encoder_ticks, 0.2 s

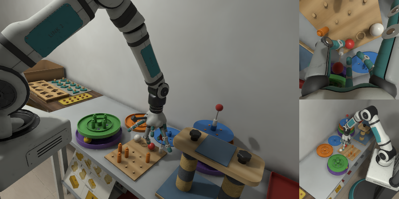R joints 30 42 107 0 31 -17, 501 -253 74, 0 0 -100, 98 -21 0, 45, tips 0 -31 147, 113 -37 129, 18 25 147, -18 25 147, -111 -36 131. Torso joints 746. Base. Camera -172 -459 583, 86 31 -40, 37 -92 9
2388,2521,3267,2044,2402,1851,45,0,-31,147,113,-37,129,18,25,147,-18,25,147,-111,-36,131,746,0,0,2048

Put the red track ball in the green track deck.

2388,2554,3260,2053,2375,1843,45,0,-31,147,113,-37,129,18,25,147,-18,25,147,-114,-37,128,746,0,0,2048
